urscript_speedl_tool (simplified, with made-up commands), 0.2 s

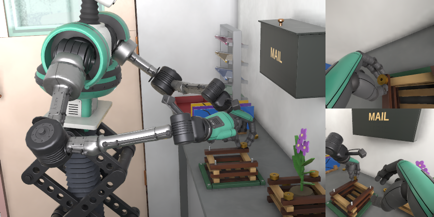R 137 429 1127, 12 71 70, 86 -43 28, 32, tips 15 23 125, 24 71 126, 6 70 125, -10 40 66, -22 39 59. L 248 551 1365, 1 100 0, -91 0 -41, 21, tips 15 -29 124, 24 -64 125, 6 -65 126, -10 -40 66, -21 -39 60. Base. Camera 641, -1 29 96, 100 4 0

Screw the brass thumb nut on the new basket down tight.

right: speedl(in_tool([0.000, 0.000, 0.000, 0.00, 0.00, 0.00]), a=5)
right: rq_move(169)
right: set_thumb([0.000, 0.000, 0.000])
right: set_index([0.000, 0.000, 0.000])
right: set_middle([0.000, 0.000, 0.000])
right: set_ring([0.000, 0.000, 0.000])
right: set_little([0.000, 0.000, 0.000])
left: speedl(in_tool([-0.003, 0.001, -0.001, -0.02, -0.02, -0.02]), a=5)
left: rq_move(208)
left: set_thumb([-0.001, -0.016, -0.004])
left: set_index([-0.002, -0.005, -0.002])
left: set_middle([0.000, -0.006, -0.005])
left: set_ring([0.000, 0.000, 0.000])
left: set_little([0.000, 0.000, 0.000])
set_base([0.000, 0.000, 0.00])
